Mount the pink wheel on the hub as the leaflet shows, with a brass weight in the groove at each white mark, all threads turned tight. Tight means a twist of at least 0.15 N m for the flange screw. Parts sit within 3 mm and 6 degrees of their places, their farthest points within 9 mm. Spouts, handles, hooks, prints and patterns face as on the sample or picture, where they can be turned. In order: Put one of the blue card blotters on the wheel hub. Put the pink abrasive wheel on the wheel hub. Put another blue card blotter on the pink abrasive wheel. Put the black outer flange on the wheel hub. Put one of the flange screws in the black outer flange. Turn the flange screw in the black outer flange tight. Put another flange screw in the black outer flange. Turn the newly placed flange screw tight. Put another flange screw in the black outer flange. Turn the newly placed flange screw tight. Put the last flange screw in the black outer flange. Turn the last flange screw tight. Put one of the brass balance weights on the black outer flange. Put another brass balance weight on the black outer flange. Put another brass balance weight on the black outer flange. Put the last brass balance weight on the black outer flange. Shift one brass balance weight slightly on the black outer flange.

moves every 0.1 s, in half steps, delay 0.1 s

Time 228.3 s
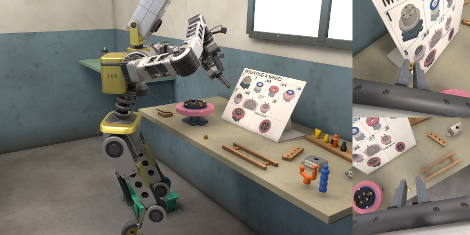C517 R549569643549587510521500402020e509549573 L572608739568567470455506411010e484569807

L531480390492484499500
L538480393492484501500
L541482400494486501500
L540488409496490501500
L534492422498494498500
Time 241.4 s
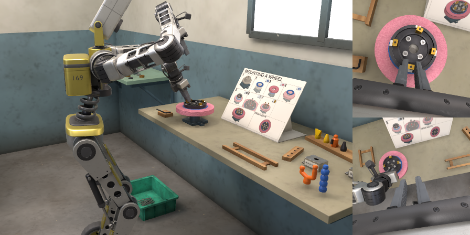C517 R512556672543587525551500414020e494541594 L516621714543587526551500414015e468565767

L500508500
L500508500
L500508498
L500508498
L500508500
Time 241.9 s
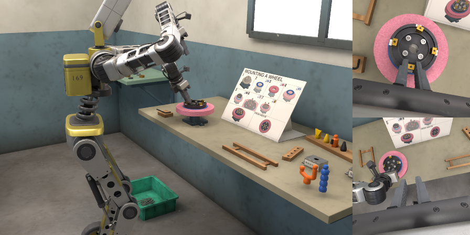C517 R512556672543587525551500414020e494541594 L516623714543587526551500414015e468566767

L500508500
L500506500
hold
hold
L500504500500500500510
L500504500500500500508
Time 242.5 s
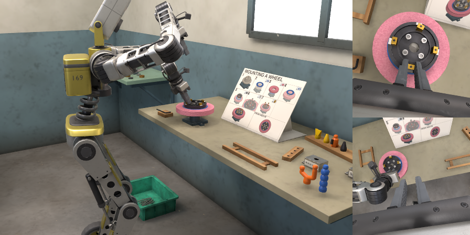C517 R512556672543587525551500414020e494541594 L516624714543587526551500414015e468567766

hold
hold
L502496502
L500490502
L497478509
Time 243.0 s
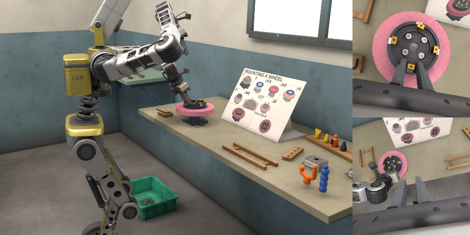C517 R512556672543587525551500414020e494541594 L516625714543587526551500414023e468567766

L492466524
L485454549
L479446574
L473444587
L473448587
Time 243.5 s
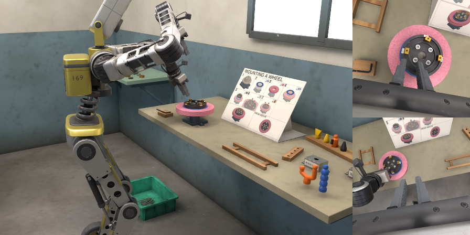C517 R512556672543587525551500414020e494541594 L513615724543587526551500414023e462562776

L479460572
L485474549
L492486526
L497494509
hold
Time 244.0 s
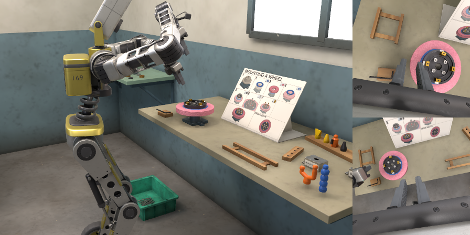C517 R512556672543587525551500414020e494541594 L509605740543587526551500414023e449558789

L502500500
hold
L506502497500500500507e502496500
L515506492500504500500e509498493
R500500500 L531512481500508500500e520502483
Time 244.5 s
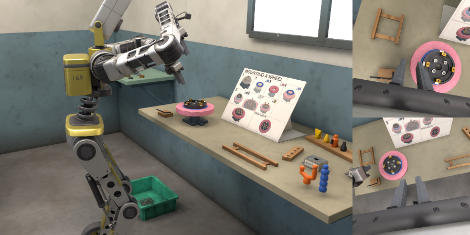C517 R512556673543587525551500414020e494540594 L509605740543587526551500414023e450558789

L550520470500512500500e530506473
L565522464500516500500
L570524459500518500500
L570526459500520498500
L569528461500518498500
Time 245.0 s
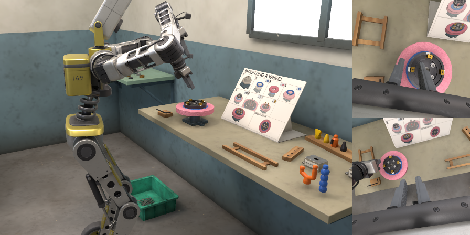C517 R512556672543587525551500414020e494541594 L523610732545587521540501409030e458560781

L558532467500514498500
L541538475500512500500
L524538486
L509534495
L500528500
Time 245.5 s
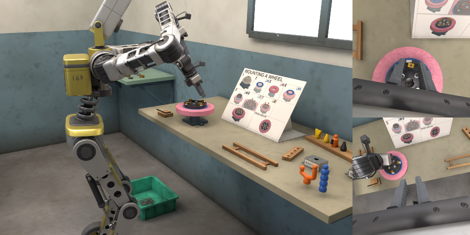C517 R512556673543587525551500414020e494541594 L536619724547587515529501404030e465565772

L498520500
L500512500
L500508500
hold
L500502500
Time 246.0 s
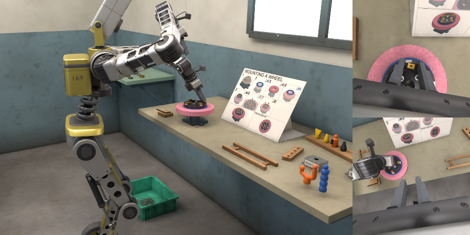C517 R512556673543587525551500414020e494541594 L536624724548587515529500404030e465568772

hold
hold
hold
L500500500500500500470
hold
hold
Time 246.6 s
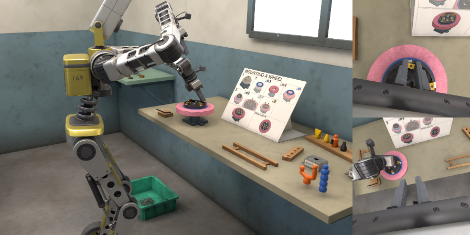C517 R512556673543587525551500414020e494541594 L536624724548587515529500404015e465568772

hold
L500498500
hold
L500496500500494500500
L498496502500480500500
L499498504500470500500
L499500504500468500500
L499502504500474500500
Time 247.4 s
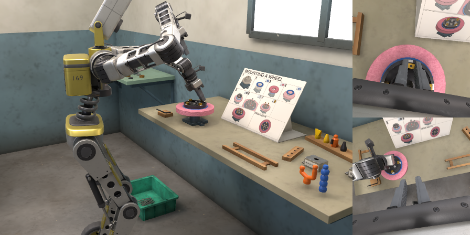C517 R512556672543587525551500414020e494541594 L536624724545587521541500409015e466568769

L498504502
L498504500
hold
L500502500
hold
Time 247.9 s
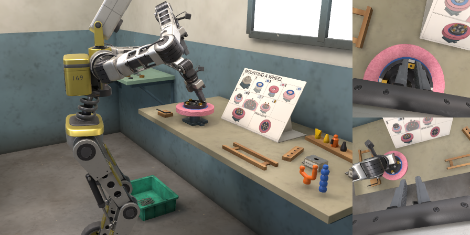C517 R512556672543587525551500414020e494541594 L536624725543587526551500414015e468568767

hold
L500500500500500500515
hold
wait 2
L500498500
L500494500
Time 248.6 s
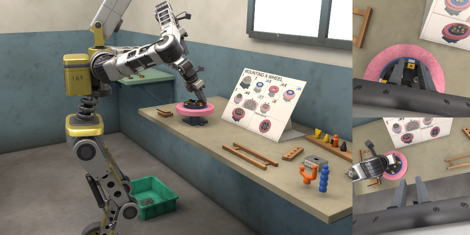C517 R512556673543587525551500414020e494541594 L536624725543587526551500414030e468568767

L500486500
L500478500
L498468502
L493456505
L478452512
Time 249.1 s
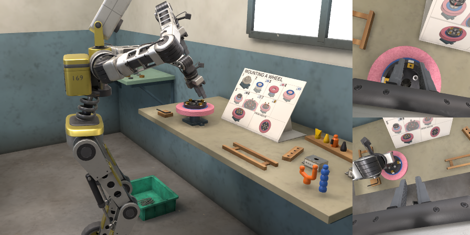C517 R512556673543587525551500414020e494541594 L535618725543587526551500414030e467566768

L455458523e476472538
L438464534e464474552
L428470542e455482560
L422474543e449488561
L424476542e446484555
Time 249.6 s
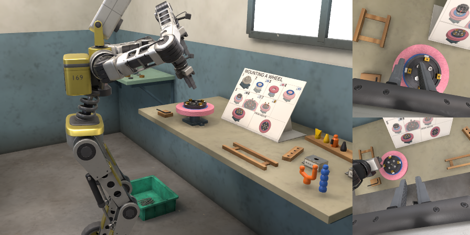C517 R512556673543587525551500414020e494540594 L523609732543587526551500414030e460560779

L437480534e454490544
L457486523e468496529
L476494514e482496515
hold
L498500500
